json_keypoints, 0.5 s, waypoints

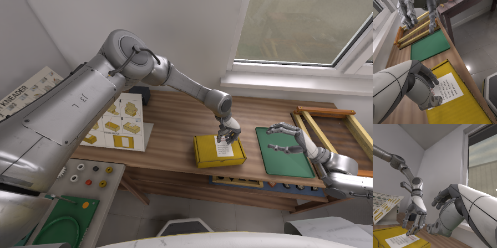R 428 -372 200, 43 77 -46, 56 18 81, 49, tips 13 18 134, 25 83 135, 7 83 135, -11 84 131. L 491 -214 108, -8 24 -97, -5 97 25, 30, tips 15 -28 134, 25 -74 135, 7 -74 135, -11 -74 132. Base. Camera 131 -10 701, 62 -5 -78, -8 -100 0
{"right": {"points": [375.9, -464.5, 255.3, 408.3, -377.6, 171.7, 446.8, -365.6, 227.5], "thumb": [13.3, 18.3, 134.2], "index": [25.0, 83.3, 135.4], "middle": [6.7, 83.4, 135.1], "ring": [-11.3, 83.9, 131.0]}, "left": {"points": [501.4, -242.9, 223.9, 490.1, -189.7, 114.1, 492.6, -238.1, 101.7], "thumb": [14.8, -27.6, 134.0], "index": [24.8, -73.9, 135.4], "middle": [6.8, -73.6, 135.1], "ring": [-11.4, -74.0, 131.7]}, "base": [0.0, 0.0, 0.000]}

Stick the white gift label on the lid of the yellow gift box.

{"right": {"points": [375.6, -464.5, 255.1, 408.1, -377.6, 171.6, 446.5, -365.6, 227.3], "thumb": [13.7, 18.0, 134.3], "index": [24.9, 83.4, 135.4], "middle": [6.6, 83.4, 135.0], "ring": [-11.3, 84.0, 131.0]}, "left": {"points": [515.3, -249.8, 212.0, 504.3, -196.9, 101.9, 506.9, -245.0, 89.8], "thumb": [15.0, -28.1, 134.1], "index": [24.8, -73.7, 135.4], "middle": [6.8, -73.4, 135.0], "ring": [-11.4, -74.4, 131.3]}}
